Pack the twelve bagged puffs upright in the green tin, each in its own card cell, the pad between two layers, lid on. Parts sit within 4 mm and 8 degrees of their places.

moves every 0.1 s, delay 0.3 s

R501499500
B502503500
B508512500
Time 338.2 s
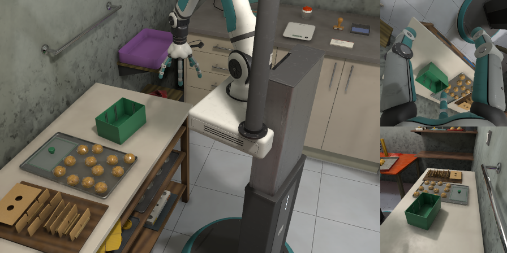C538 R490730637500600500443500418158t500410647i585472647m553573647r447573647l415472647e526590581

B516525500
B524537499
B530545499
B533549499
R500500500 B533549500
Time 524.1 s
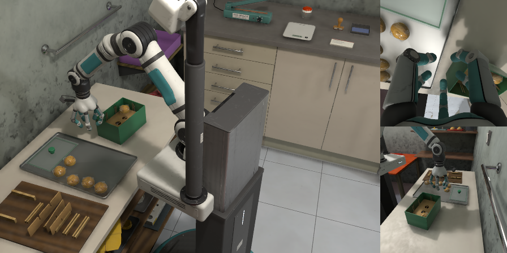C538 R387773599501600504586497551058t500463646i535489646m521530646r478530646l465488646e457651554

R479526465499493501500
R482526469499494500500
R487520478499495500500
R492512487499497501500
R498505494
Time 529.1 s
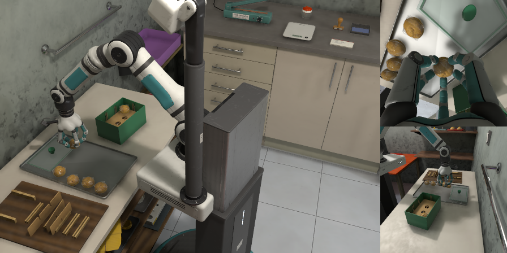C538 R378778583500600501558499581042t500470646i527491646m517523646r483523647l473491646e453652549

R533484541500482499500
R535489542501482498500
R534492543501481498500
R534496543500481498500
R535498543500482498500
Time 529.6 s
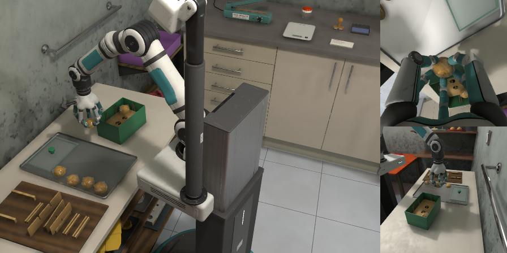C538 R394767604501600501527499596042t500470646i527491646m517523646r483523647l474491646e464647555

R535499543501483498500
R535500543501482498500
R532502540500483498500
R528504535500484499500
R519506523500488499500
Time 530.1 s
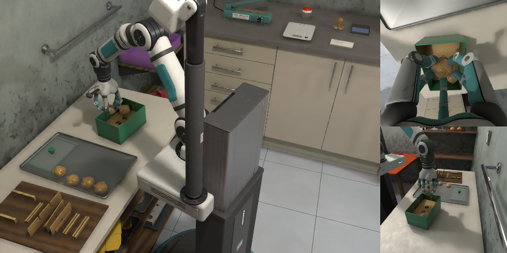C538 R411766624504600502497498600042t500470646i527491646m517523646r483523647l474491646e469648562

R510508511501492499500
hold
R501501499
hold
Rt500503499m499497499l501501500
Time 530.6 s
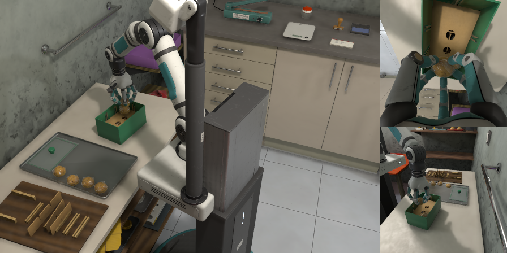C538 R424769640506600503471499596042t500470646i527491646m517523646r483523647l474491646e471651570

hold
hold
hold
hold
R500500499
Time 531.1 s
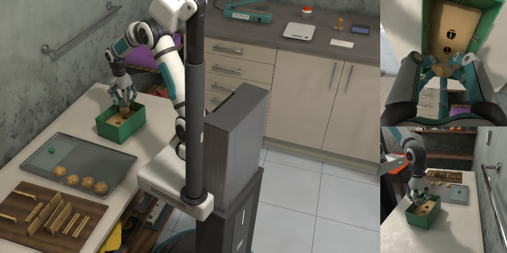C538 R424769640506600504471498596042t500470646i527491646m517523646r483523647l473491646e471651569

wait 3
R501504500
R502510499
R502520499
R501527500
R501529500
